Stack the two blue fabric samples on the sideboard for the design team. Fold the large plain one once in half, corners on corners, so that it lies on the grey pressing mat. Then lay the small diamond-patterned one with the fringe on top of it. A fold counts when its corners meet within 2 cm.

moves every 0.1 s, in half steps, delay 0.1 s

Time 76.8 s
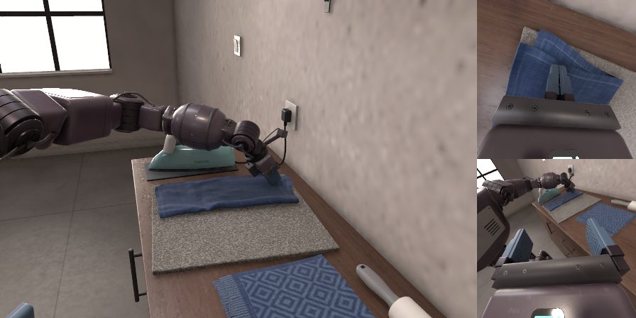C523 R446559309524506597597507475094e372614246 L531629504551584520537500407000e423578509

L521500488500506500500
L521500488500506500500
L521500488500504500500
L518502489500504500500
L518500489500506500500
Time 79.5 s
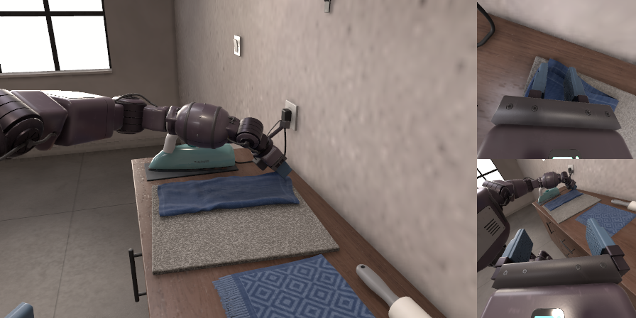C523 R447559309524506597597507476094e372614246 L537626512559576526541500409030e424579508

L500512502
L500512500
L500512500
L500512500
L500512500
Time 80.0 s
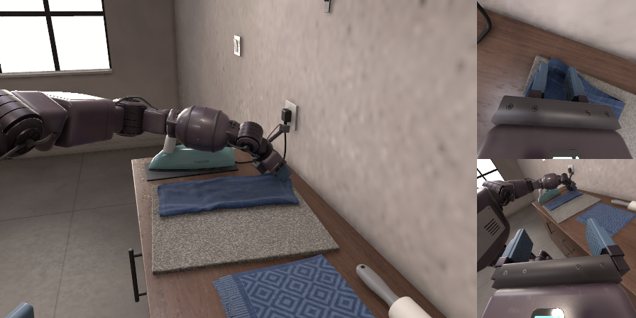C523 R446559309524506597597507475094e372614246 L537629513559576526541500409030e424581508

L500512500
L500500500
hold
hold
hold
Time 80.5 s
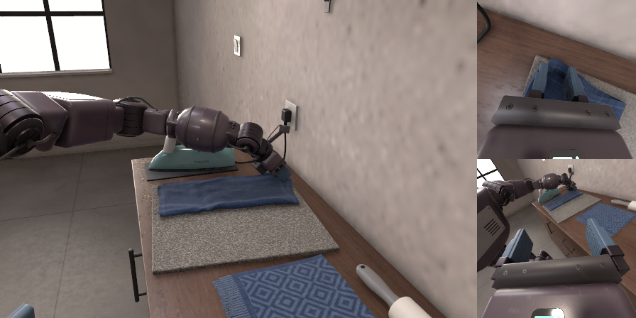C523 R447559309524506597597508476094e372614246 L537629513559576526541500409030e424581508

hold
hold
L500502498500500500490
L501504494500500500490
L501504492500500502490
L501502492
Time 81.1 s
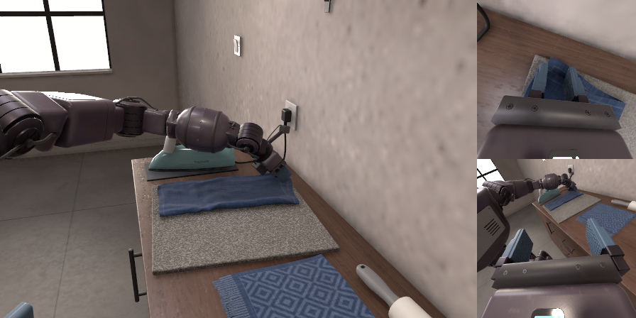C523 R446559309524506597597507476094e372614246 L537629512559576527541500409030e425581508

L501502494
L501502494
L501502494
hold
L500502498500500500490
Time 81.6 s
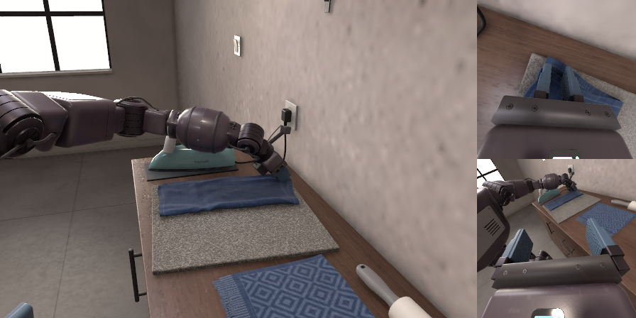C523 R446559309524506597597507476094e372614246 L537629511559576526541500409020e425581507

L500502498500500500490
L500502498500500500490
hold
L500502500498500500494
L500504502498500500494
L500504502
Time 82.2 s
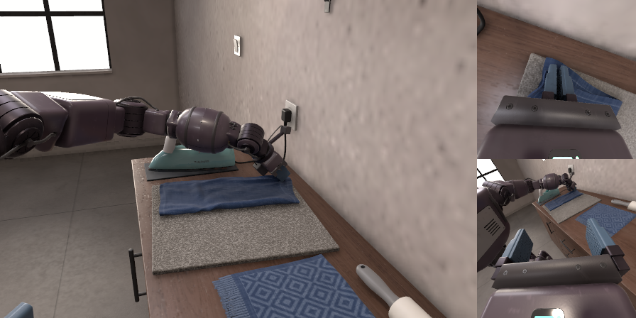C523 R446559309524506597597507476094e372614246 L537629510559576526540500409003e425581507

hold
hold
L502494500
L506486501
L514486501
L522492500
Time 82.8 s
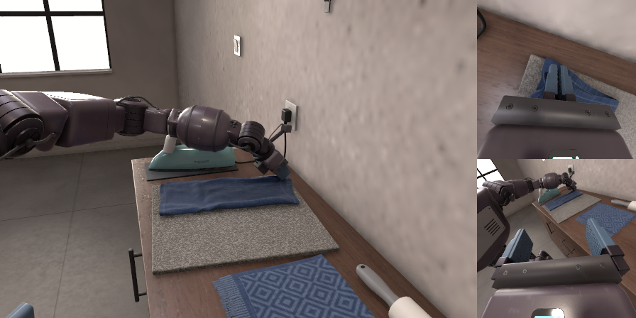C523 R446559309524506597597507476094e372614246 L539627510559576526541500409003e426580507

L522502500
L518508499
L510508500
hold
hold
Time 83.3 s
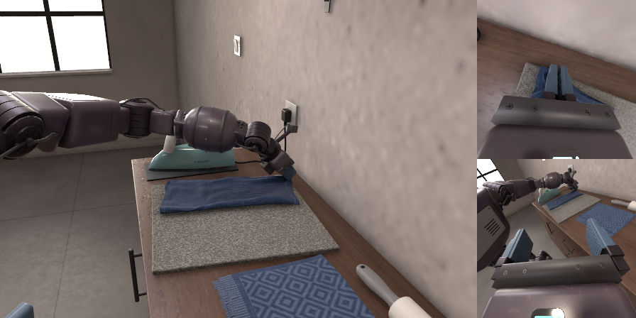C523 R446559309524506597597507475094e372614246 L542628510559577526541500409003e430581505

hold
L500500498500500500516
hold
L500500500
hold
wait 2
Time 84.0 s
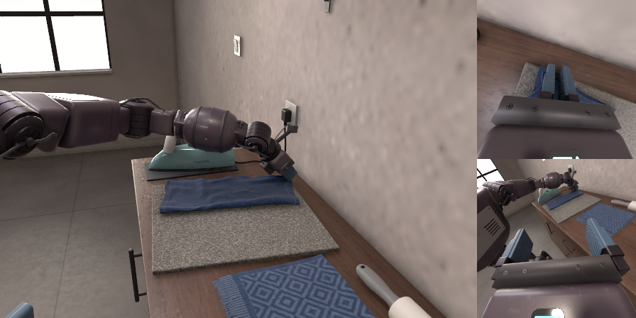C523 R446559309524506597597507476094e372614246 L542628510559577526541500409019e430581505

L500500500500500500509
hold
hold
hold
L500492500
L500480502
